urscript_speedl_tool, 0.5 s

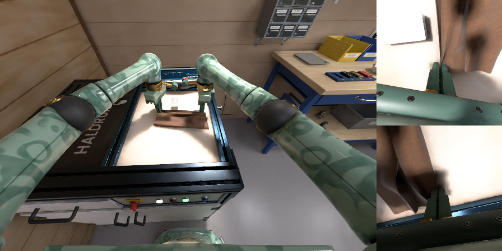R 66 413 460, -1 100 -3, 3 3 100, 2. L -141 413 465, -1 100 -3, -29 -3 -96, 3. Base. Head 0 49. Camera 1326, 0 75 66, 100 0 0

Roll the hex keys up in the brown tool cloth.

speedl(in_tool([0.000, -0.004, 0.000, 0.00, 0.00, 0.00]), a=5) # right
rq_move(253) # right
speedl(in_tool([0.000, 0.005, 0.000, 0.00, 0.00, 0.00]), a=5) # left
rq_move(242) # left
set_base([0.000, 0.000, 0.000])
set_head([0.00, 0.00])
